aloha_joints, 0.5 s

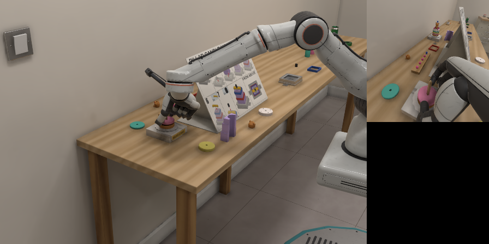R joints -33 41 76 -73 86 127, 739 214 58, 46 -1 -89, -2 -100 1, 30, tips 24 31 157, 23 101 158, 9 64 89, -15 60 80, -31 59 72. Torso joints 404. Base. Camera -20 1462 744, 44 -79 -43, -88 -48 0
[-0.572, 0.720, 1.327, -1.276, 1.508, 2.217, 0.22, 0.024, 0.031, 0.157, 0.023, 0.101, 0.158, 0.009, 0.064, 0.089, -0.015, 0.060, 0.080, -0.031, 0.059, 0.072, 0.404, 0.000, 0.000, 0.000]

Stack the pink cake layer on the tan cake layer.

[-0.572, 0.721, 1.336, -1.274, 1.497, 2.231, 0.21, 0.024, 0.031, 0.158, 0.023, 0.102, 0.158, 0.009, 0.063, 0.089, -0.015, 0.061, 0.080, -0.031, 0.059, 0.072, 0.404, 0.000, 0.000, 0.000]
